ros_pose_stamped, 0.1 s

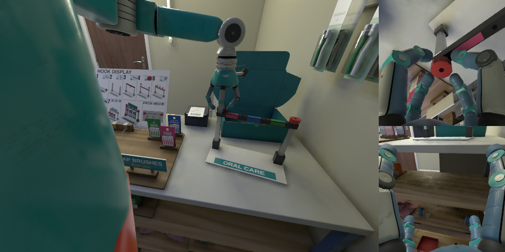R 301 -62 815, 48 88 5, 62 -30 -73, 126, tips 0 -73 123, 72 0 123, 0 72 123, -72 0 123. L 464 400 1037, 0 -1 -100, 67 -74 0, 36, tips 0 25 123, 25 0 123, 0 -25 123, -24 0 123. Base. Head 57 30. Camera 125 76 1227, 47 73 -50, 84 -54 0
right_pose: {position: {x: 0.3011, y: -0.0620, z: 0.8149}, orientation: {x: -0.683, y: -0.087, z: -0.426, w: 0.587}}
right_gripper: {position: 0.1261}
right_thumb: {thumb_x: 0.0000, thumb_y: -0.0726, thumb_z: 0.1232}
right_index: {index_x: 0.0724, index_y: 0.0000, index_z: 0.1233}
right_middle: {middle_x: 0.0000, middle_y: 0.0724, middle_z: 0.1232}
right_ring: {ring_x: -0.0724, ring_y: 0.0000, ring_z: 0.1233}
left_pose: {position: {x: 0.4644, y: 0.3996, z: 1.0372}, orientation: {x: 0.933, y: 0.359, z: -0.002, w: 0.002}}
left_gripper: {position: 0.0357}
left_thumb: {thumb_x: 0.0000, thumb_y: 0.0246, thumb_z: 0.1228}
left_index: {index_x: 0.0246, index_y: 0.0000, index_z: 0.1229}
left_middle: {middle_x: 0.0000, middle_y: -0.0246, middle_z: 0.1230}
left_ring: {ring_x: -0.0245, ring_y: 0.0000, ring_z: 0.1226}
base: {forward: 0.0000, left: 0.0000, turn_left: 0.000}
head: {pan: 0.998, tilt: 0.527}

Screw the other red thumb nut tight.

right_index: {index_x: 0.0723, index_y: 0.0000, index_z: 0.1233}
right_middle: {middle_x: 0.0000, middle_y: 0.0723, middle_z: 0.1233}
left_pose: {position: {x: 0.4647, y: 0.4002, z: 1.0367}, orientation: {x: 0.934, y: 0.359, z: -0.002, w: 0.002}}
left_gripper: {position: 0.0353}
left_thumb: {thumb_x: 0.0000, thumb_y: 0.0243, thumb_z: 0.1230}
left_index: {index_x: 0.0239, index_y: 0.0000, index_z: 0.1231}
left_middle: {middle_x: 0.0000, middle_y: -0.0238, middle_z: 0.1232}
left_ring: {ring_x: -0.0243, ring_y: 0.0000, ring_z: 0.1226}
head: {pan: 0.996, tilt: 0.527}
